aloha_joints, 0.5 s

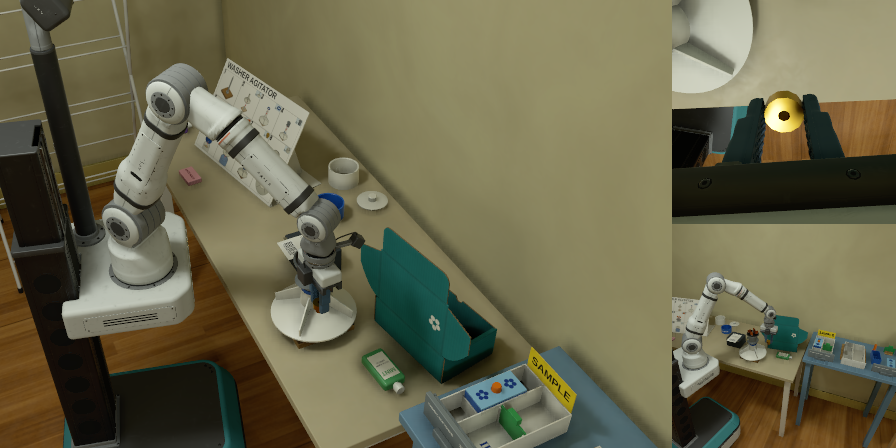R joints 39 20 109 0 50 -56, 438 -306 208, 1 -1 -100, 29 -96 1, 29. Torso joints 421. Base. Camera 198 -1514 1409, 17 76 -62, 98 -21 1
[0.679, 0.351, 1.900, -0.005, 0.881, -0.971, 0.26, 0.421, 0.000, 0.000, 0.000]

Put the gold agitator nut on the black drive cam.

[0.596, 0.231, 1.957, 0.000, 0.952, -1.498, 0.16, 0.421, 0.000, 0.000, 0.000]
